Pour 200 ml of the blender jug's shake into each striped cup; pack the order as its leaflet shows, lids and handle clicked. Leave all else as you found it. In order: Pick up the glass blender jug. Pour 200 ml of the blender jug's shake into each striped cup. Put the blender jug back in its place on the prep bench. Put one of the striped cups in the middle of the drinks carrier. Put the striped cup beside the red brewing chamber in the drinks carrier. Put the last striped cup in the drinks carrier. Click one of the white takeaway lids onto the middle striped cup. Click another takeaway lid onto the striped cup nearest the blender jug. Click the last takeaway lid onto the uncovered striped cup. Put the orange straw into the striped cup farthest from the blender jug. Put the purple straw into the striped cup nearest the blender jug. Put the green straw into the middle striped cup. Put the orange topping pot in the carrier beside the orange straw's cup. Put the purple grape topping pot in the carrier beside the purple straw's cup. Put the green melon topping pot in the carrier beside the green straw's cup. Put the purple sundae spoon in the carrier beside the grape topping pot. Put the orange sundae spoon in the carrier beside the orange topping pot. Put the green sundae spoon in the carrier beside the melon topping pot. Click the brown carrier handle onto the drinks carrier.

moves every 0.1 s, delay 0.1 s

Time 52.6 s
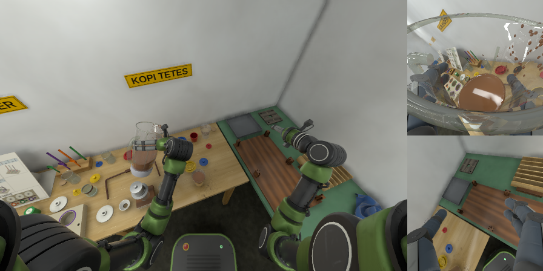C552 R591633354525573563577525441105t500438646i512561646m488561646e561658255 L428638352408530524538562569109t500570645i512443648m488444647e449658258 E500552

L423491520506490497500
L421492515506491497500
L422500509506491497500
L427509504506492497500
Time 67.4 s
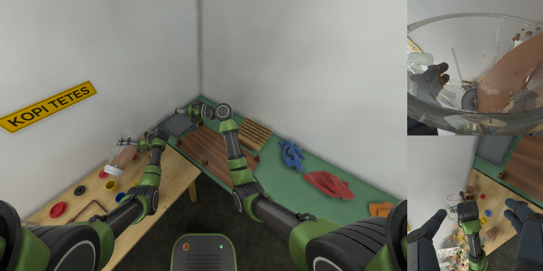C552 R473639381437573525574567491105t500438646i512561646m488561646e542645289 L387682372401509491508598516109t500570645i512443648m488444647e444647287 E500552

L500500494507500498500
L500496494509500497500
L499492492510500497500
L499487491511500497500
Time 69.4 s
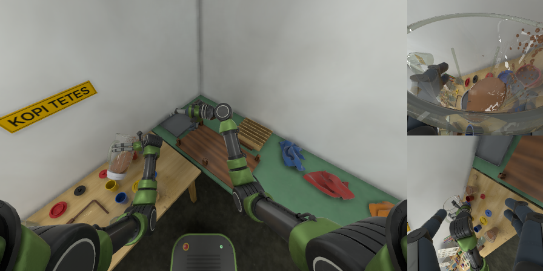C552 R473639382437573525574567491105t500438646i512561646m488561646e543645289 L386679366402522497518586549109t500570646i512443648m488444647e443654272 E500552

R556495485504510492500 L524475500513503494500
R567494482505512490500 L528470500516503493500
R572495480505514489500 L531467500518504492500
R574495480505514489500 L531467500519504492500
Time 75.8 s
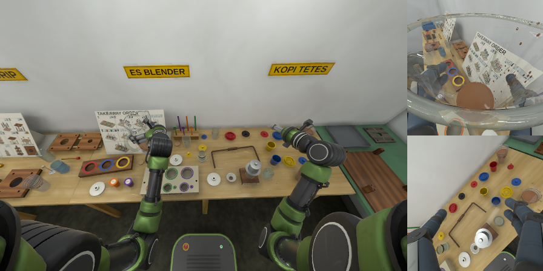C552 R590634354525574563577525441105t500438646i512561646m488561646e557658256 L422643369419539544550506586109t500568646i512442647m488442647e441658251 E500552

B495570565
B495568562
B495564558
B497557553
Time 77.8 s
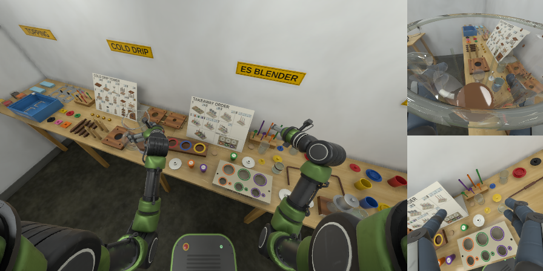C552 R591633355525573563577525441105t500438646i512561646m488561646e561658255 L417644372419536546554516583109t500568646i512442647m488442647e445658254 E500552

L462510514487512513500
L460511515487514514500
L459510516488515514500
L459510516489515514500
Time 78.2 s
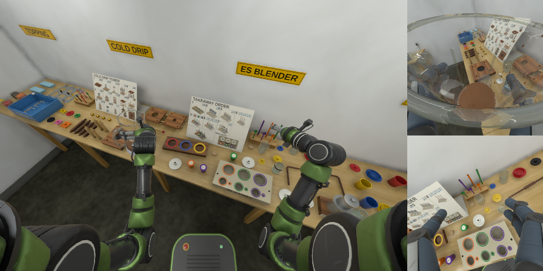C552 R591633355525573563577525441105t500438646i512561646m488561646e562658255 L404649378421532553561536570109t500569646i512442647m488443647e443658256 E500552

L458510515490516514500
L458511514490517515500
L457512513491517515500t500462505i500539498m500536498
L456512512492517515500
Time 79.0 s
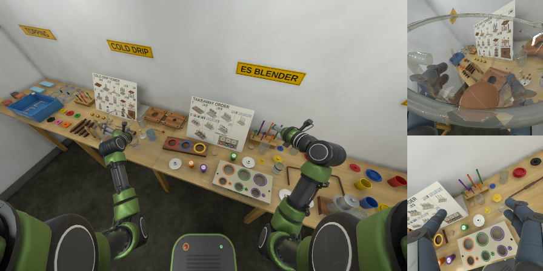C552 R591633355525573563577525441105t500438646i512561646m488561646e562658255 L374660389438521576565568534109t500569646i512442647m488443647e433655265 E500552

L457523511491516516500
L459524512490515517500
L461524512491514517500
L470522510492512517500
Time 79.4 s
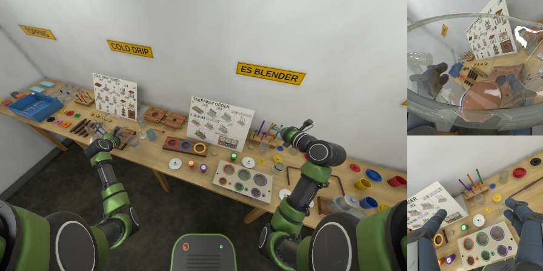C552 R591633355525573563577525441105t500438646i512561646m488561646e562658255 L359669393450519585557581515109t500569646i512442647m488443647e424651273 E500552

L480519507493509516500
L491515504494505514500
L498511502496503512500
L503508501497501511500
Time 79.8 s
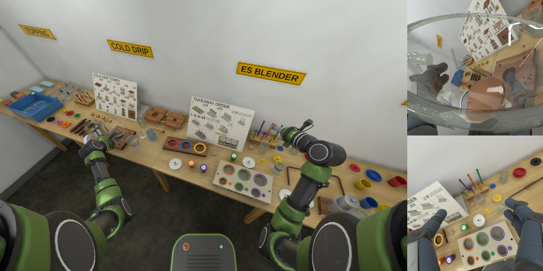C552 R591633354525573563577525441105t500438646i512561646m488561646e562658255 L352677396456518588545589504109t500569646i512442647m488443647e420649276 E500552

L504507500498501511500
L505507500498501510500
L505506499499501510500
L506504499499501509500
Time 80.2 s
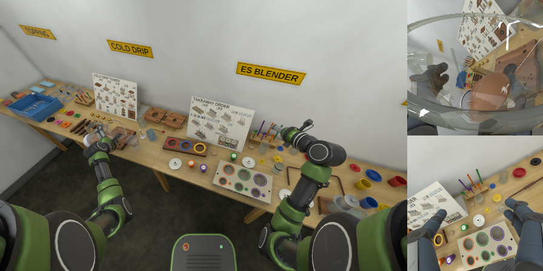C552 R591633354525573563577525441105t500438646i512561646m488561646e562658255 L352681397456516588536593501109t500569646i512442647m488443647e421649277 E500552

L506503498499500508500
L505499499499500507500
hold
L502496499500500504500
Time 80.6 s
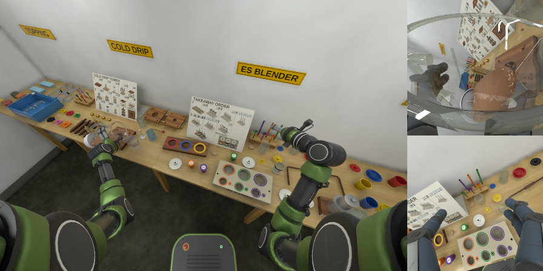C552 R591633354525573563577525441105t500438646i512561646m488561646e562658255 L354683397455514588530595500109t500569646i512442647m488443647e422650276 E500552

L501496498500500504500
hold
hold
hold
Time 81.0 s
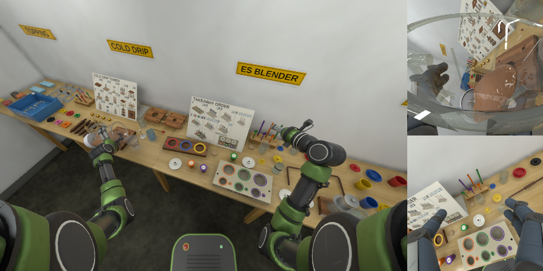C552 R591633354525573563577525441105t500438646i512561646m488561646e562658255 L354683397455513588528596500109t500569646i512442647m488443647e422650276 E500552

hold
hold
hold
hold
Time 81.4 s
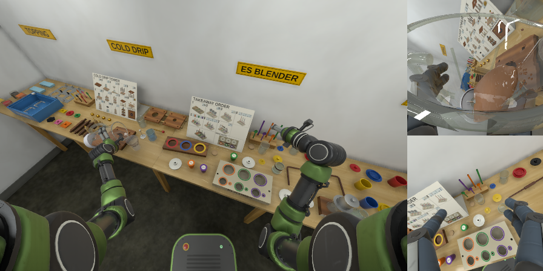C552 R591633354525573563577525441105t500438646i512561646m488561646e562658255 L354683397455513588528596500109t500569646i512442647m488443647e422650276 E500552

hold
hold
hold
hold
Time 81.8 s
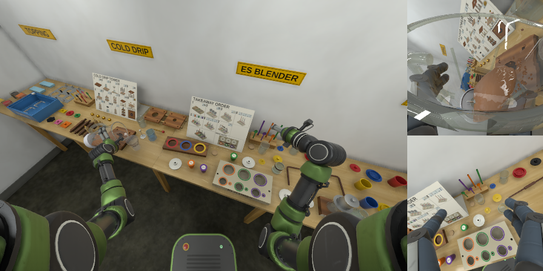C552 R591633354525573563577525441105t500438646i512561646m488561646e562658255 L354683397455513588528596500109t500569646i512442647m488443647e422650276 E500552

hold
hold
hold
hold
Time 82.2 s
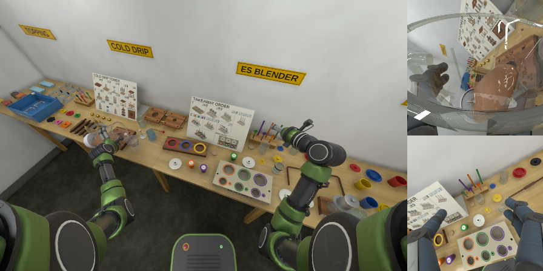C552 R591633354525573563577525441105t500438646i512561646m488561646e562658255 L354683397455513588528596500109t500569646i512442647m488443647e422650276 E500552

hold
hold
L500496499500500504500
L499496500499500506500
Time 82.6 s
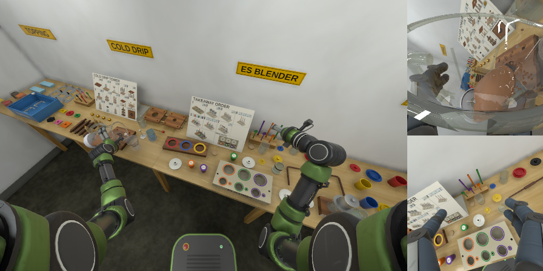C552 R591633354525573563577525441105t500438646i512561646m488561646e562658255 L354683397455513588528596500109t500569646i512442647m488443647e422650276 E500552

L500495500499500508500
L502494500499500509500
L504493499499500509500
L504492499499500509500
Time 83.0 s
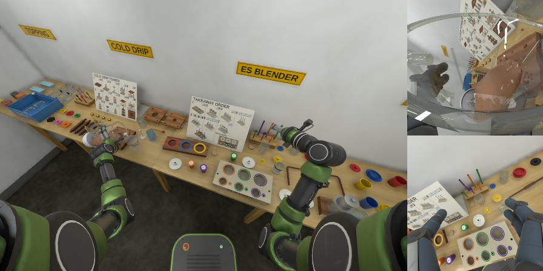C552 R591633354525573563577525441105t500438646i512561646m488561646e562658255 L353683398454511588522597500109t500569646i512442647m488443647e423650276 E500552

L504492499499500509500
L504493499500500509500
L504494499500500508500
L504494498500500507500
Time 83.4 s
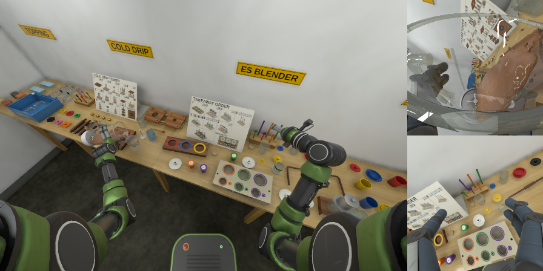C552 R591633354525573563577525441105t500438646i512561646m488561646e562658255 L354681398454508588515599499109t500569646i512442647m488443647e424650276 E500552

hold
hold
L502495498499500504500
hold
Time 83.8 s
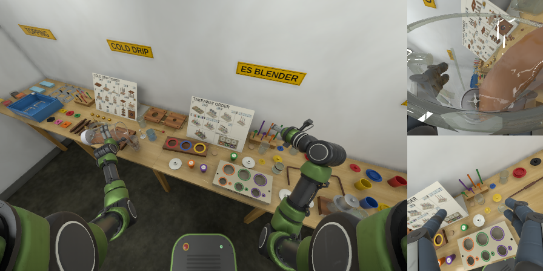C552 R591633354525573563577525441105t500438646i512561646m488561646e562658255 L355681398454506588512599499109t500569646i512442647m488443647e425651275 E500552

L502495499500500504500
L502495499500500504500
hold
L502495498499500504500
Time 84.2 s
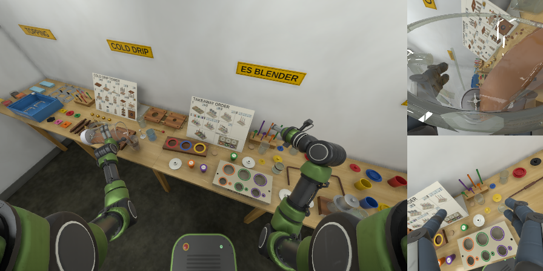C552 R591633354525573563577525441105t500438646i512561646m488561646e562658255 L355680398454506588510599499109t500569646i512442647m488443647e425651275 E500552

L502495498499500504500
L502495499500500505500
L502495499
L502495499500500504500
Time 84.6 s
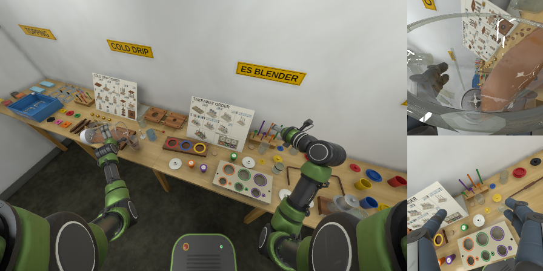C552 R591633354525573563577525441105t500438646i512561646m488561646e562658255 L355680398453505588508600498109t500569646i512442647m488443647e425651275 E500552

L502495498
L502495498499500504500
L502495498
L502495499500500504500
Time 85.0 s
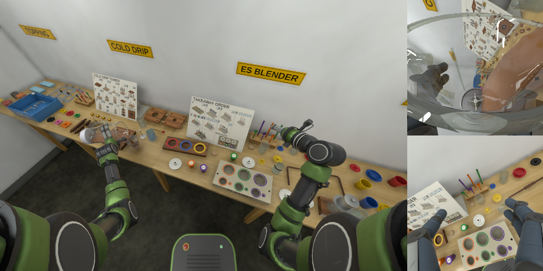C552 R591633354525573563577525441105t500438646i512561646m488561646e562658255 L356680398453505588506600498109t500569646i512442647m488443647e425651275 E500552

L502495499500500504500
L502496499500500504500
L502495498500500504500
L502495499500500504500
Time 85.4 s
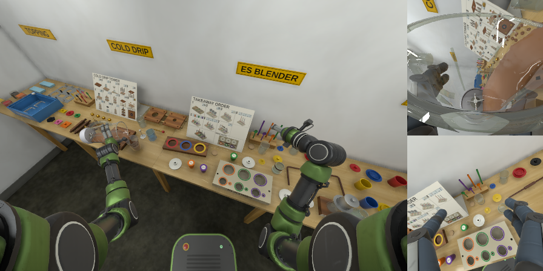C552 R591633354525573563577525441105t500438646i512561646m488561646e562658255 L356679398453504588505600498109t500569646i512442647m488443647e426651275 E500552

L502495499499500504500
L502495499499500504500
hold
hold
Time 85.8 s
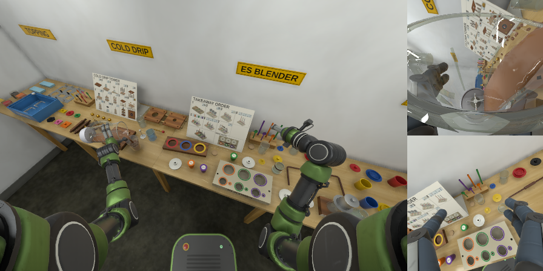C552 R591633354525573563577525441105t500438646i512561646m488561646e562658255 L356679398453503588503600498109t500569646i512442647m488443647e426651275 E500552

Lt500463505i500538498
hold
hold
hold
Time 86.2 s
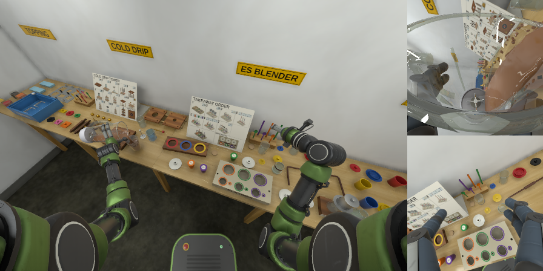C552 R591633354525573563577525441105t500438646i512561646m488561646e562658255 L356679398453503588502600498109t500570646i512443647m488444647e426651275 E500552

hold
hold
hold
hold
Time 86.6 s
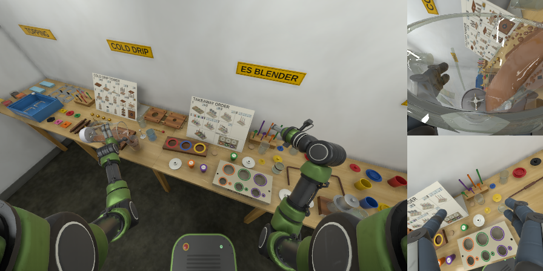C552 R591633354525573563577525441105t500438646i512561646m488561646e562658255 L356679398453503588503600498109t500570645i512443647m488444647e426651275 E500552

hold
L501496498500500503500
hold
hold
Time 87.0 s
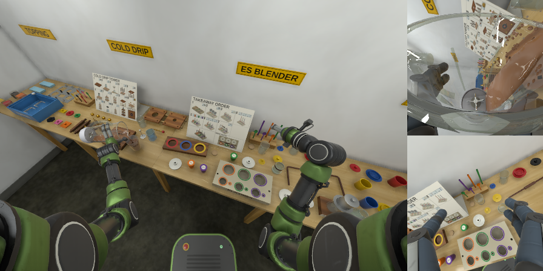C552 R591633354525573563577525441105t500438646i512561646m488561646e562658255 L356679398453503588502600498109t500570645i512443647m488444647e426651274 E500552

L502496499500500503500
hold
hold
L501496498500500503500
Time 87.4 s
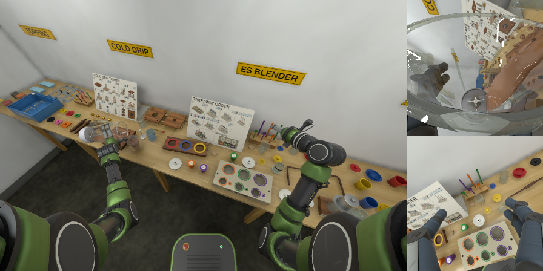C552 R591633354525573563577525441105t500438646i512561646m488561646e562658255 L356678398453502588501600498109t500570645i512443647m488444647e426651274 E500552

L501497498
L500498498500500500500
L498500498500500497500
L496501498500500494500
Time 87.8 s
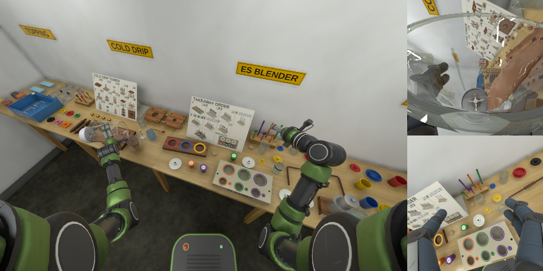C552 R591633354525573563577525441105t500438646i512561646m488561646e562658255 L356679398453503588502600498109t500570645i512443647m488444647e426651274 E500552

L495501498501500492500
L494497498501500490500
L493491498501500489500
L491486498501500488500
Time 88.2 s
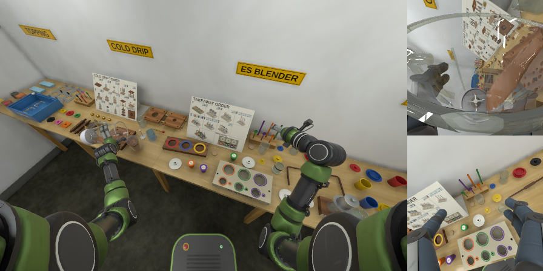C552 R591633354525573563577525441105t500438646i512561646m488561646e562658255 L354680398454508588515599499109t500570645i512443647m488444647e424650275 E500552

L490485498501500488500
L490487497501500489500
L491488497501500491500
L494490498501500494500
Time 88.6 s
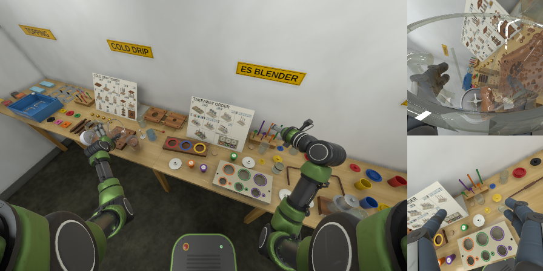C552 R591633354525573563577525441105t500438646i512561646m488561646e562658255 L351676397455514588531595501109t500570645i512443647m488444647e420649277 E500552

L495491498500500496500
hold
hold
hold
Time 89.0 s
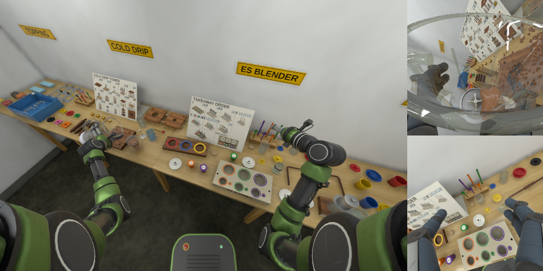C552 R591633354525573563577525441105t500438646i512561646m488561646e562658255 L349675397456517588538593501109t500570645i512443647m488444647e418648278 E500552

hold
L502496499500500502500
hold
hold
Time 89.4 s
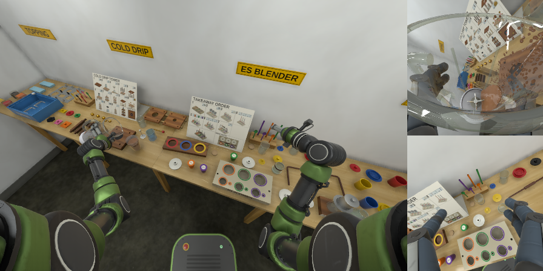C552 R591633354525573563577525441105t500438646i512561646m488561646e562658255 L349675397456517588538593501109t500570645i512443647m488444647e418648278 E500552

hold
hold
hold
hold
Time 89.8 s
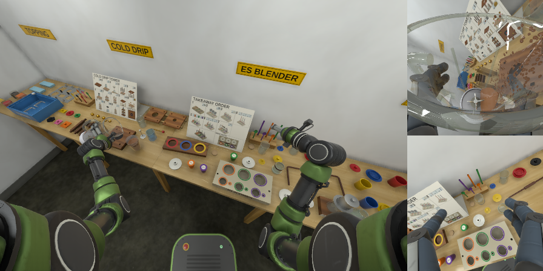C552 R591633354525573563577525441105t500438646i512561646m488561646e562658255 L349675397457517588538592501109t500570645i512443647m488444647e418648278 E500552

hold
hold
hold
hold
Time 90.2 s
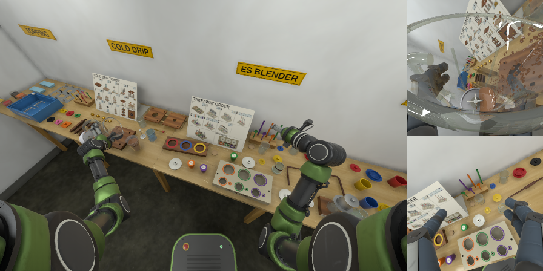C552 R591633354525573563577525441105t500438646i512561646m488561646e562658255 L349675397457517588538592501109t500570645i512443647m488444647e418648278 E500552

hold
hold
hold
hold
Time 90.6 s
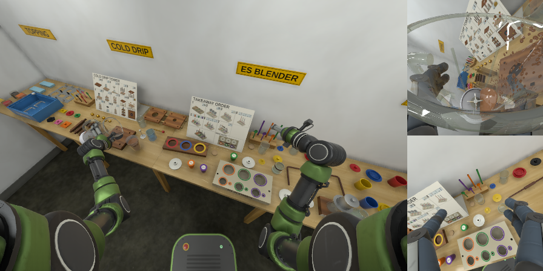C552 R591633354525573563577525441105t500438646i512561646m488561646e562658255 L349675397457517588538592501109t500570645i512443647m488444647e418648278 E500552

hold
hold
hold
hold
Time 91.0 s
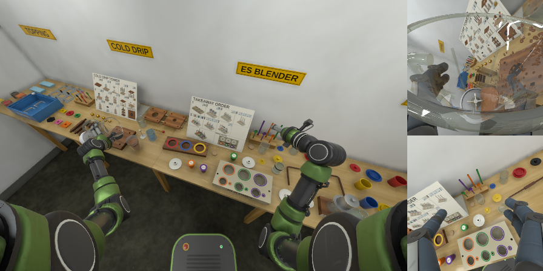C552 R591633354525573563577525441105t500438646i512561646m488561646e562658255 L349675397457517588538592501109t500570645i512443647m488444647e418648278 E500552

hold
hold
hold
hold
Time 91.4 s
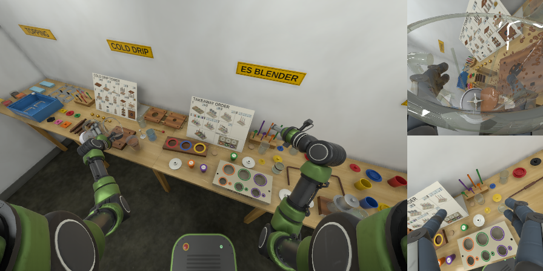C552 R591633354525573563577525441105t500438646i512561646m488561646e562658255 L349675397457517588538592501109t500570645i512443647m488444647e418648278 E500552

hold
hold
hold
hold
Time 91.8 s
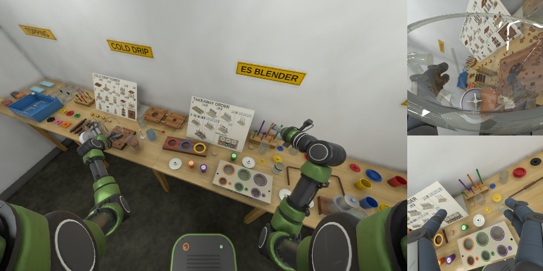C552 R591633354525573563577525441105t500438646i512561646m488561646e562658255 L349675397457517588538592501109t500570645i512443647m488444647e418648278 E500552

hold
hold
hold
hold
